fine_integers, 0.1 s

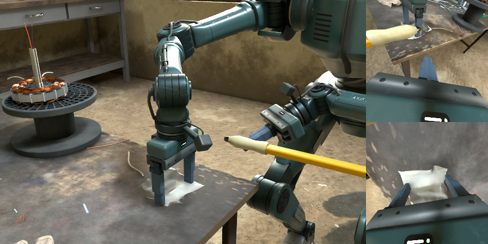R 559 -195 13, 0 -1 -100, 100 1 0, 89. L 360 -137 47, 69 -57 -44, -64 -77 -1, 0. Camera 1075 221 432, -74 -56 -38, -60 80 -2
55892,-19537,1292,22061,22325,-88,8861,35997,-13738,4670,22645,-8256,14123,0

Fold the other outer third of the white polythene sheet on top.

56075,-19551,992,22059,22325,-154,8879,36016,-13742,4648,22649,-8258,14115,48
